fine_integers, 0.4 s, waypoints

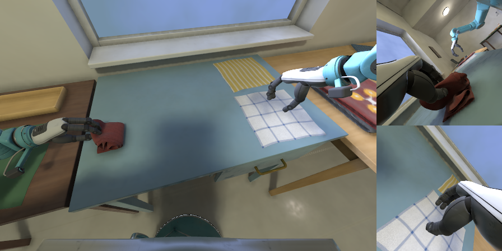R 517 -295 904, 0 0 -100, 91 42 0, 46, tips 15 17 124, 21 77 125, 4 78 125. L 433 302 843, 27 -68 -68, -25 63 -73, 10, tips 15 -38 123, 21 -62 125, 4 -63 125. Base. Head 0 54. Camera 204 0 1209, 58 0 -81, 0 -100 0
51729,-29454,90438,16923,26465,-74,4574,1520,1667,12430,2106,7728,12508,412,7753,12545,43278,30184,84310,-5171,26996,-11790,986,1529,-3771,12331,2097,-6234,12452,418,-6279,12467,0,0,0,-7,9487

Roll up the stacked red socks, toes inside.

51737,-29460,90391,16898,26471,-111,4594,1527,1636,12432,2104,7744,12509,413,7763,12542,42528,31961,86101,-5184,27003,-11787,1039,1521,-3647,12352,2097,-6182,12505,417,-6246,12476,-5,-2,1,15,9478
